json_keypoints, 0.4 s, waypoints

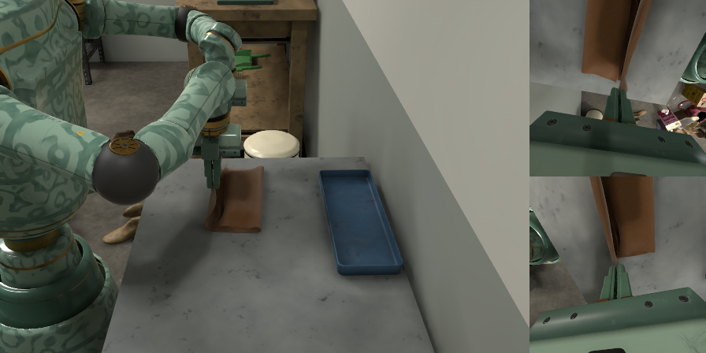R 451 -87 116, -2 0 -100, 100 1 -2, 2. L 454 129 118, -1 0 -100, -100 -2 1, 2. Base. Camera 568 -981 704, -1 84 -54, 100 2 0
{"right": {"points": [453.6, -87.1, 236.0, 440.4, -86.7, 116.3, 462.6, -86.5, 115.9]}, "left": {"points": [455.1, 129.9, 238.4, 443.2, 129.3, 118.5, 465.4, 129.7, 118.3]}, "base": [0.0, 0.0, 0.000]}

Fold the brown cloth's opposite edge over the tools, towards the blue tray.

{"right": {"points": [538.3, -87.1, 207.8, 527.5, -86.3, 87.9, 547.5, -86.2, 87.8]}, "left": {"points": [542.3, 132.0, 207.7, 532.6, 130.7, 87.7, 552.9, 130.9, 87.8]}, "base": [0.2, 0.5, -0.001]}
